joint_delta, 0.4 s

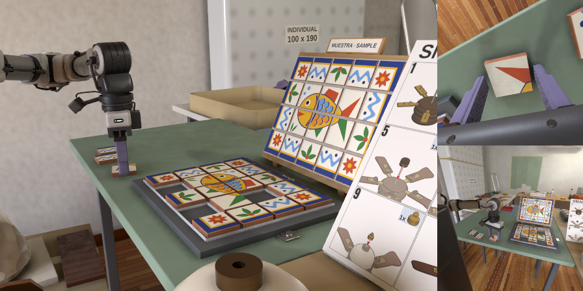R joints -46 82 89 139 -85 -97 111, 532 -128 20, 0 0 -100, 41 91 0, 60. Torso joints 616. Base. Camera 181 -928 285, 59 77 -26, 79 -62 -4

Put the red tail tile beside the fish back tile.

R500500501500501500500487 B500500500
